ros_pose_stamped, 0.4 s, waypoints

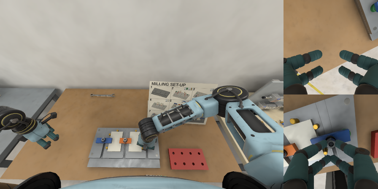R 263 -25 83, 0 0 -100, -27 -96 0, 11, tips 19 -13 130, 19 15 130, -19 5 128, -19 -6 128. L 273 451 161, 0 1 -100, -58 -82 -1, 29, tips 19 23 109, 19 -23 109, -19 -23 109, -19 23 109. Base. Head 0 50. Camera 130 2 668, 64 0 -76, 0 -100 0
right_pose: {position: {x: 0.2628, y: -0.0247, z: 0.0831}, orientation: {x: 0.991, y: -0.137, z: -0.001, w: 0.002}}
right_gripper: {position: 0.0114}
right_thumb: {thumb_x: 0.0186, thumb_y: -0.0129, thumb_z: 0.1303}
right_index: {index_x: 0.0186, index_y: 0.0147, index_z: 0.1303}
right_middle: {middle_x: -0.0186, middle_y: 0.0052, middle_z: 0.1278}
right_ring: {ring_x: -0.0186, ring_y: -0.0061, ring_z: 0.1276}
left_pose: {position: {x: 0.2733, y: 0.4506, z: 0.1613}, orientation: {x: -0.953, y: 0.302, z: -0.001, w: 0.003}}
left_gripper: {position: 0.0291}
left_thumb: {thumb_x: 0.0186, thumb_y: 0.0227, thumb_z: 0.1086}
left_index: {index_x: 0.0186, index_y: -0.0226, index_z: 0.1087}
left_middle: {middle_x: -0.0186, middle_y: -0.0229, middle_z: 0.1089}
left_ring: {ring_x: -0.0186, ring_y: 0.0235, ring_z: 0.1090}
base: {forward: 0.0000, left: 0.0000, turn_left: 0.000}
head: {pan: -0.001, tilt: 0.868}

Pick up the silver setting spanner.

right_pose: {position: {x: 0.2746, y: -0.0127, z: 0.0827}, orientation: {x: 0.815, y: -0.579, z: 0.001, w: 0.001}}
right_gripper: {position: 0.0000}
right_thumb: {thumb_x: 0.0187, thumb_y: 0.0000, thumb_z: 0.1247}
right_index: {index_x: 0.0186, index_y: -0.0035, index_z: 0.1220}
right_middle: {middle_x: -0.0186, middle_y: -0.0054, middle_z: 0.1230}
right_ring: {ring_x: -0.0186, ring_y: 0.0046, ring_z: 0.1229}
left_pose: {position: {x: 0.2732, y: 0.4505, z: 0.1614}, orientation: {x: -0.953, y: 0.302, z: -0.001, w: 0.003}}
left_gripper: {position: 0.0295}
left_thumb: {thumb_x: 0.0186, thumb_y: 0.0234, thumb_z: 0.1085}
left_index: {index_x: 0.0186, index_y: -0.0233, index_z: 0.1087}
left_middle: {middle_x: -0.0186, middle_y: -0.0227, middle_z: 0.1090}
left_ring: {ring_x: -0.0186, ring_y: 0.0239, ring_z: 0.1085}
base: {forward: 0.0000, left: 0.0001, turn_left: -0.001}
